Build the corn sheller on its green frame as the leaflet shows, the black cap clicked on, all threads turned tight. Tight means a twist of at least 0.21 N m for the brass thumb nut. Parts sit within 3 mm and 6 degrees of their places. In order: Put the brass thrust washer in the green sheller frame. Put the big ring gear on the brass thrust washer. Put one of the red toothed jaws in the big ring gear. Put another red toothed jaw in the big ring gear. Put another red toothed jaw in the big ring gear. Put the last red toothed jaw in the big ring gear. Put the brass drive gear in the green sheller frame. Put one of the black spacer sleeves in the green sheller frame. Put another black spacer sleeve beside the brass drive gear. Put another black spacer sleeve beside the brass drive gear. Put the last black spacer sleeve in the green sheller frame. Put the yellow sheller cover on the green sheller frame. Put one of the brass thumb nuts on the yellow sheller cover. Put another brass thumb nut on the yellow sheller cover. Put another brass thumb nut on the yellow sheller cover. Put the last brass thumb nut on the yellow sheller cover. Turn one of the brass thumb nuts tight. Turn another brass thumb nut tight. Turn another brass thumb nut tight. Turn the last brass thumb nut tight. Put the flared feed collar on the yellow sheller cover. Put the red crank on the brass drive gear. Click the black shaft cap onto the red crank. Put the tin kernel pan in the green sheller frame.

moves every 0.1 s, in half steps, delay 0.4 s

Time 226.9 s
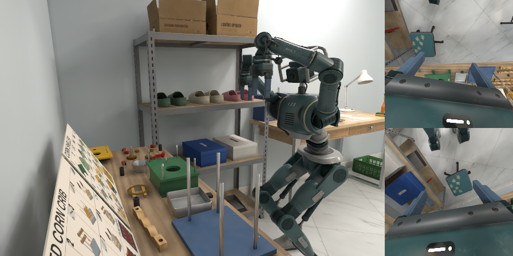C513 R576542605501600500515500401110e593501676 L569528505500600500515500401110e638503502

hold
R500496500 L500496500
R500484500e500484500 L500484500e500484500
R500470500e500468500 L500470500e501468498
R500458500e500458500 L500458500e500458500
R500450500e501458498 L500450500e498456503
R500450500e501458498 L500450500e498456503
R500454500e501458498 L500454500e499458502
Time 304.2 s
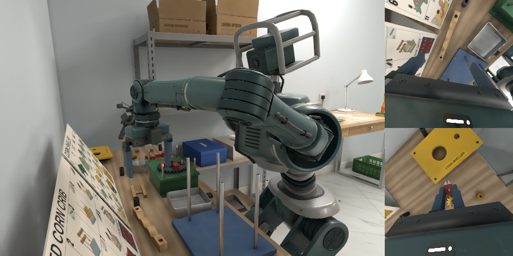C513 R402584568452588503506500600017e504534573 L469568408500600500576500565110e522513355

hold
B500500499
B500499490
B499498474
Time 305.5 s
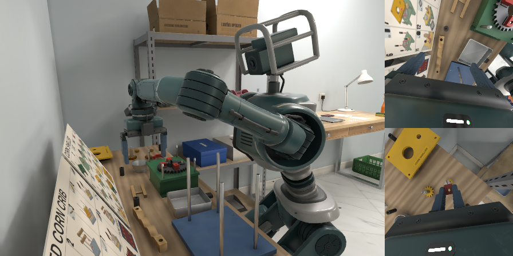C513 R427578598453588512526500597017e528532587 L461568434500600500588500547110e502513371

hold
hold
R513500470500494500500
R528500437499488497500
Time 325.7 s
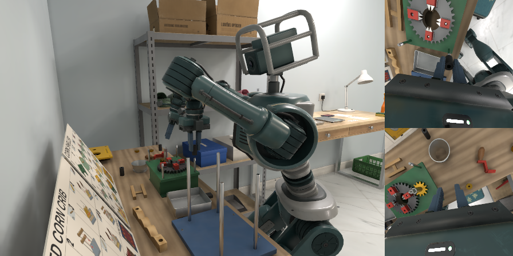C513 R468578533466594496486499599028e539525590 L500576477499600499591501542019e494504404

L500514500
L500516500
L500520500
L500520500
L500522500
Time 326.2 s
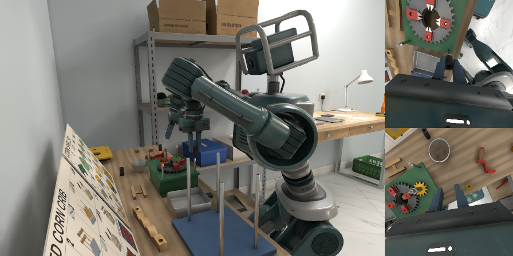C513 R468578533466594496486499599028e539525590 L500577477500600500591500542019e493505404

L500520500
L500512500
hold
hold
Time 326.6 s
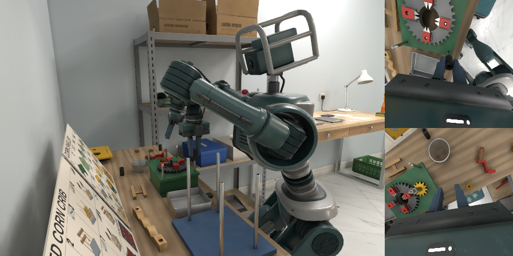C513 R468578533466594496486499599028e539525590 L500581477500600500591500542019e492507405

L502506501
L502502501
L502504501
L502508501
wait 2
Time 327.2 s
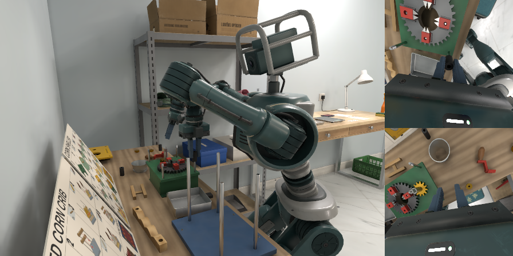C513 R468578533466594496486499599028e539525590 L500582477499600500591501542019e492507405

hold
R494508526500500496504 L500520500
R486518555501500491500 L500540500
R480526577502500489500e514516511 L499544502
R477528589503500488500e512510507 L499536502
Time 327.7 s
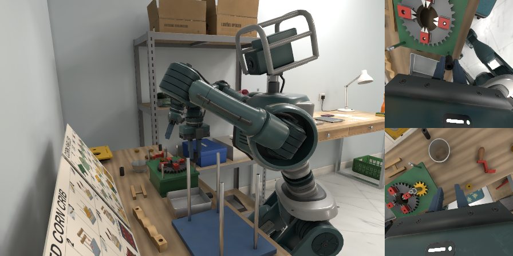C513 R468578533466594496486499599028e539525590 L500584477500600500591500542019e492508406

R477528593501500487500 L500524500
R476528595501500487500 L500516500500500500511
R476528595503500488500 L500508500
R476528595504500486500
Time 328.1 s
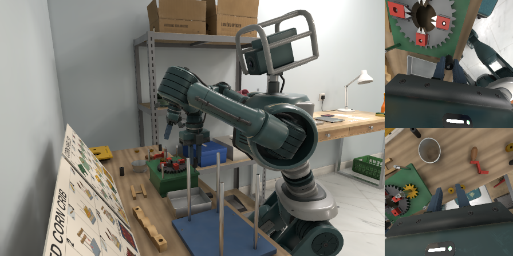C513 R465581544471596496486499599032e541528591 L500590477500600500591500542019e490511407

R475530592504500486500
R475528592503500488500 L500496500
R475528592503500488500e464504483 L500478500
R475526592503500488500e453506477 L498456499
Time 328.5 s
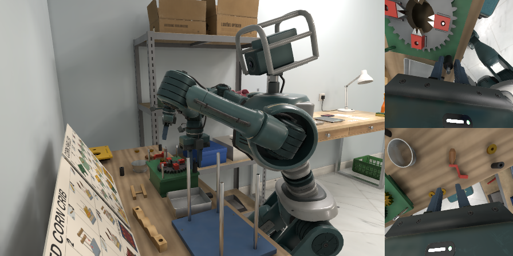C513 R460587564481598497485500599032e541531592 L500594477500600500591500542029e489513408

R477524586503500488500e450508470 L497436493
R481522575503500490500e447516471 L493430484
R486514550504500493500 L483450462
R493508528502500497500 L474474442
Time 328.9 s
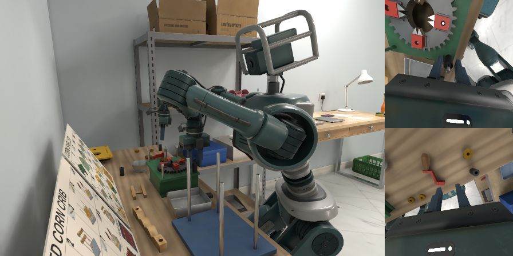C513 R455594585492600498485501599032e534532589 L500592477500600500591501542030e490512408

R497502510 L474490442
L480496455
L489500475
hold
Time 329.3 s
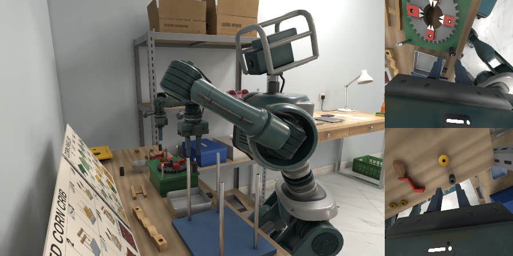C513 R451599601500600500485501599032e524535583 L498579473499600500591501542030e493507400

hold
hold
hold
R496520502
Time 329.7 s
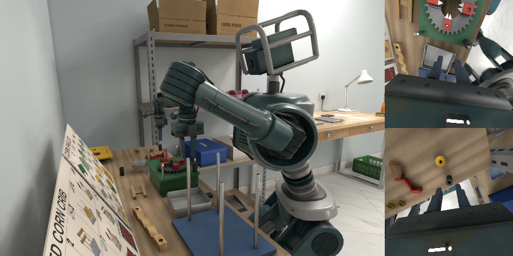C513 R451599602500600500485500599032e523536583 L494578463500600500591500542030e494508390

R493540503501500498500
R495550501
R497548501
R500540500
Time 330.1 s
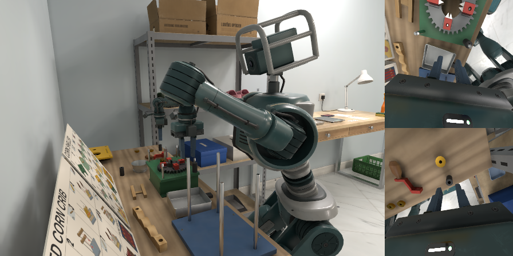C513 R451599602500600500485500599032e523536583 L494578463500600500591500542030e494508390

R498528499
R500516500
hold
hold
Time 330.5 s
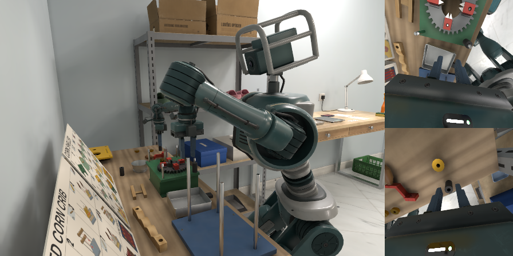C513 R450609602501600500485500599032e520541581 L494578463500600500591500542030e494508390

R500500500500500500468
hold
hold
hold
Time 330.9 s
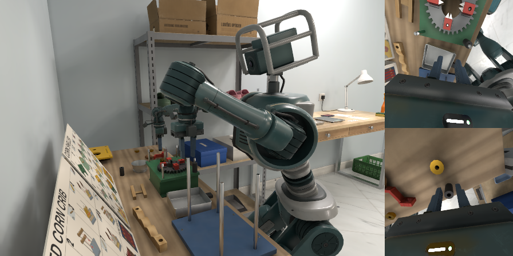C513 R450613602501600500485500599032e520543581 L494578463500600500591500542030e494508390

hold
hold
R501470494
R506442482
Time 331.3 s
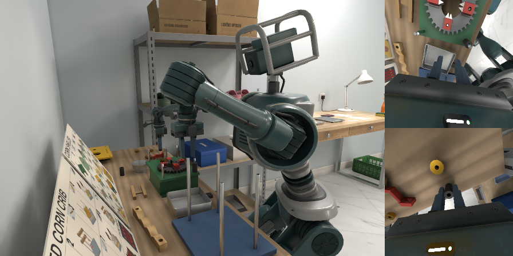C513 R450613602501600500485500599019e520543581 L494578463500600500591500542030e494508390

R519440453
R531452425
R535458409
R536462408e535470516
R536462405
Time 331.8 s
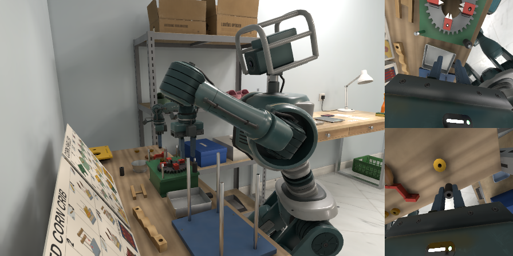C513 R450606601501600500485500599018e522539582 L494578463500600500591500542030e494508390

R536462405
R536462405498498499500
R536462405
R537462406
